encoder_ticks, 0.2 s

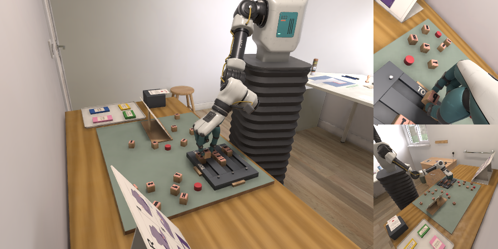R joints 27 15 71 -19 -79 60, 536 -438 88, 0 0 -100, 44 -90 0, 10, tips 15 29 124, 15 62 126, 7 45 62, -10 43 55, -22 42 51. Torso joints 436. Base. Camera 1236 -579 534, -89 9 -44, 9 100 2
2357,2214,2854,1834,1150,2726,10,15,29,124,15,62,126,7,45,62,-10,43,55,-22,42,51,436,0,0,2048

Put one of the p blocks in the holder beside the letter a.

2355,2216,2857,1840,1154,2716,0,17,44,120,17,48,121,6,45,63,-10,44,55,-22,42,51,436,0,0,2048
